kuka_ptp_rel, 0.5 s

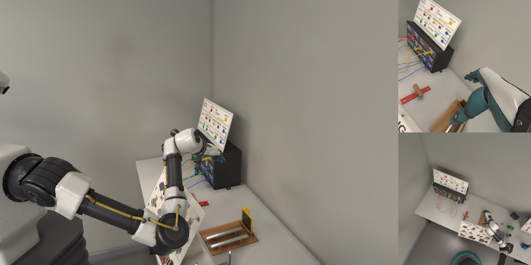R joints 20 53 115 33 -83 48, 509 -447 338, 26 7 -96, 86 -47 20, 96, tips 15 -12 123, 21 101 126, 4 106 125, -13 107 122, -28 104 102. Torso joints 457. Base. Camera -415 -717 824, 90 29 -33, 30 -95 -2

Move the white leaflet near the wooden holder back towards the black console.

PTP_REL {A1 -0.20, A2 2.00, A3 0.06, A4 10.25, A5 -5.23, A6 10.90}
GRIP(58.6)
SET_thumb({thumb_x -0.5, thumb_y 24.8, thumb_z 1.5})
SET_index({index_x -0.3, index_y -22.1, index_z 1.0})
SET_middle({middle_x 0.2, middle_y -23.1, middle_z 0.5})
SET_ring({ring_x 0.2, ring_y -22.5, ring_z 0.2})
SET_little({little_x 0.9, little_y -16.9, little_z 7.2})
